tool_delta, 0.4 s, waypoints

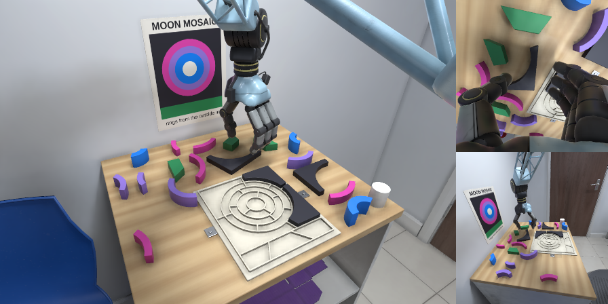R 47 385 667, 3 100 -2, 74 -3 -67, 79, tips 0 -52 176, 30 49 178, 0 50 178, -30 49 178. Base. Camera 470, 0 55 84, 100 1 0

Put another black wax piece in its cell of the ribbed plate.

R500501503500500499491t500505500i500495500m500495500r500495500 B500500500
